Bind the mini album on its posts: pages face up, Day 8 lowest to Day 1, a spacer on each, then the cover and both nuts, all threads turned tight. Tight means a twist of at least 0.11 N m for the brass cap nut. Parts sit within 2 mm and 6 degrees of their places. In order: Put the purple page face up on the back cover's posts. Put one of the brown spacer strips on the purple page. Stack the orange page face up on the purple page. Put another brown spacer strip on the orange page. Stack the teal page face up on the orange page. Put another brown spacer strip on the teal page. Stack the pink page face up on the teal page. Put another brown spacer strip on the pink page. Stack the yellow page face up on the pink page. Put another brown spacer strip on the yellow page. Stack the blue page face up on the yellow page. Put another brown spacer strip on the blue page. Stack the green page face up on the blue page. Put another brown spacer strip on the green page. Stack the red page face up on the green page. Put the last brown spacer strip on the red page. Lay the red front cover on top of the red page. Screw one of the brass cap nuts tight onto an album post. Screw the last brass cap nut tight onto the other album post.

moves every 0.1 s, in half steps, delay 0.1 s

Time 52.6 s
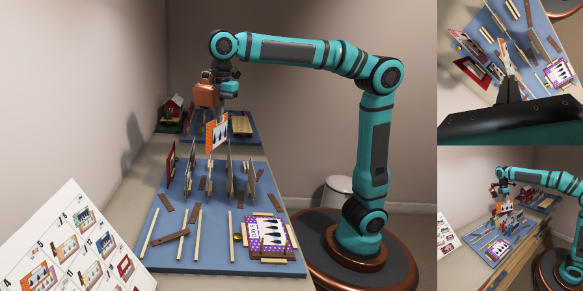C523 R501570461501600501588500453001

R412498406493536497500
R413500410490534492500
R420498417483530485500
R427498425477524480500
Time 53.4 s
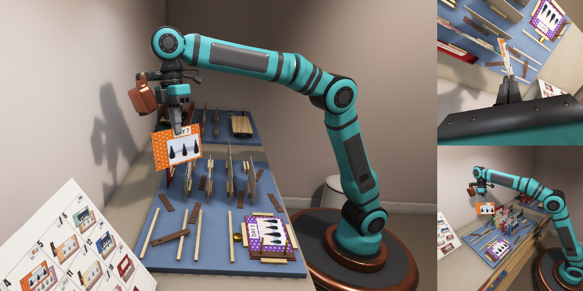C523 R473570431515597482564476427001

R469544466463504469500
R478560477463502469500
R483572483463500470500
R486578486463500470500
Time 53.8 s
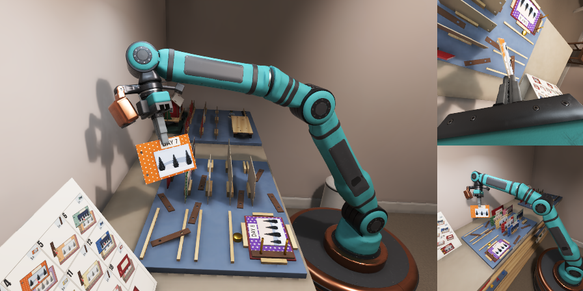C523 R466577424531587461555450433001

R484580487463500470500
R484580487461500471500
R487586487466500475500
R490592490474500479500
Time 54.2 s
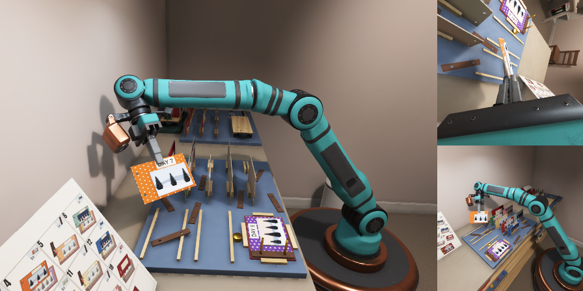C523 R463592421546569444544428446001

R495600496483500486500
R498598499
R502576501
R502548501
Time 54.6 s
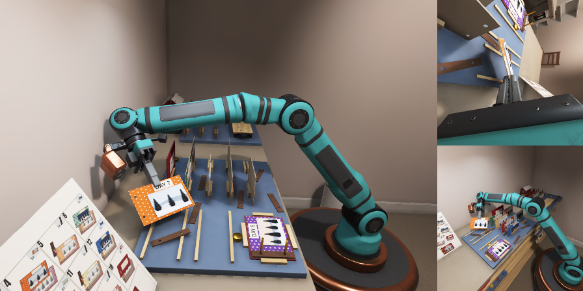C523 R461609419552557436536417456001

R500522503500500500500
hold
hold
hold
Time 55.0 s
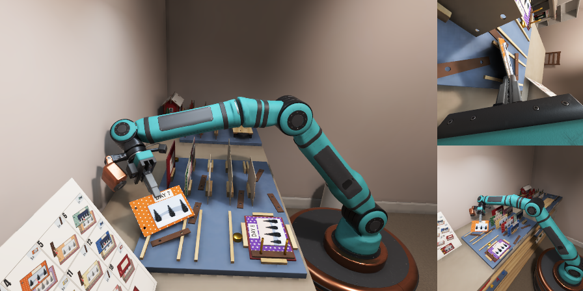C523 R461616419552556436535417457001

R503496503500500500540
R503496503500500500540
R503496503500500500540
R502496501500500500540
